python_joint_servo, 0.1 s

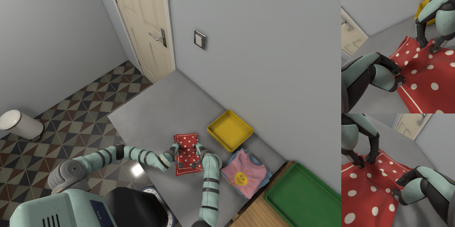R joints 72 18 -60 48 109 -55 -10, 588 48 13, -18 19 -96, 54 84 6, 2, tips 14 37 100, 17 50 103, 3 53 103. L joints 38 21 -42 104 37 -124 137, 513 109 13, 20 -14 -97, -74 -67 -6, 4, tips 15 -36 101, 18 -51 104, 4 -54 103. Torso joints 233. Base. Camera 394 -127 983, 22 43 -88, 78 -61 -11
right.servo_j([1.248, 0.310, -1.047, 0.846, 1.899, -0.963, -0.178])
right.gripper.move(0.002)
right.move_thumb(0.014, 0.037, 0.100)
right.move_index(0.017, 0.050, 0.103)
right.move_middle(0.003, 0.053, 0.103)
left.servo_j([0.659, 0.366, -0.728, 1.819, 0.651, -2.159, 2.397])
left.gripper.move(0.004)
left.move_thumb(0.015, -0.036, 0.101)
left.move_index(0.018, -0.051, 0.104)
left.move_middle(0.004, -0.054, 0.103)
torso.move(0.233)
base.move(0.000, 0.000, 0.000)

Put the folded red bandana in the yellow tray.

right.servo_j([1.238, 0.324, -1.048, 0.873, 1.888, -0.952, -0.174])
right.gripper.move(0.000)
right.move_thumb(0.015, 0.043, 0.098)
right.move_index(0.018, 0.044, 0.101)
right.move_middle(0.003, 0.049, 0.103)
left.servo_j([0.656, 0.360, -0.732, 1.821, 0.643, -2.164, 2.402])
left.gripper.move(0.000)
left.move_thumb(0.015, -0.042, 0.099)
left.move_index(0.018, -0.044, 0.101)
left.move_middle(0.004, -0.050, 0.103)
